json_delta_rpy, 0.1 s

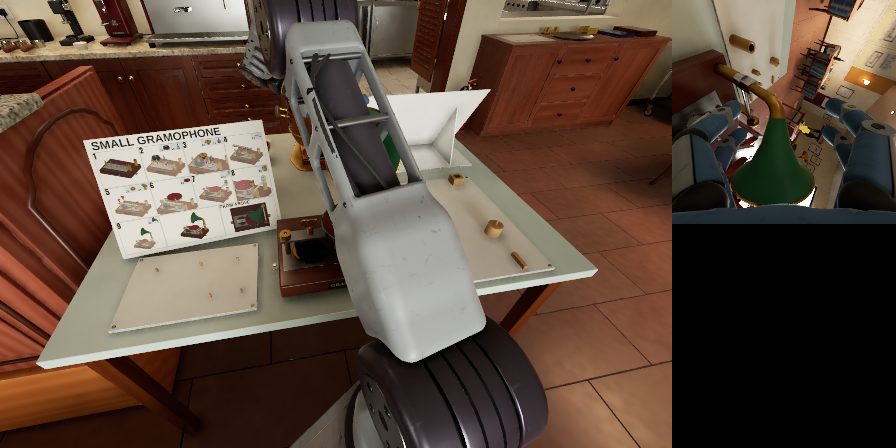R 790 -335 284, -76 -48 -43, -15 -52 84, 93, tips 19 -55 146, 18 54 146, -18 55 147, -18 -55 146. Base. Head -41 42. Camera 299 136 568, 56 -48 -67, -65 -76 0

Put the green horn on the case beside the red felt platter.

{"arm": {"position": {"x": 0.9, "y": -0.9, "z": -0.2}}}
